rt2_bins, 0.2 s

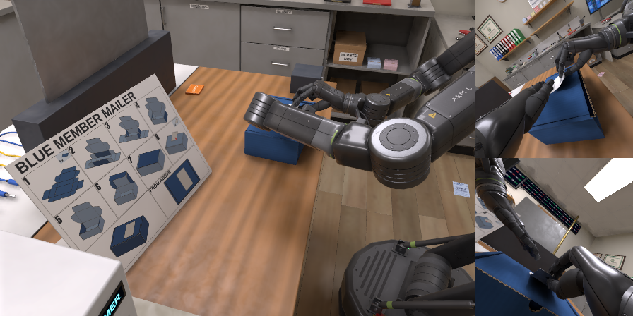R 498 158 113, 81 22 -54, 53 14 84, 0, tips 15 39 124, 24 50 125, 6 50 125, -10 43 56, -22 42 51. L 499 295 81, 5 -29 -96, -51 81 -27, 30, tips 55 -104 74, 27 -144 97, 4 -153 102, -17 -146 96, -39 -123 85. Base. Camera 91 1065 637, 46 -66 -59, -83 -56 0

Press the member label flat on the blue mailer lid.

0 129 129 128 128 128 128 255 128 121 131 129 131 130 128 131 130 128 128 128 128 128 128 130 115 119 129 126 128 178 128 128 128 128 128 128 128 128 128 128 128 128 128 128 128 128 128 128
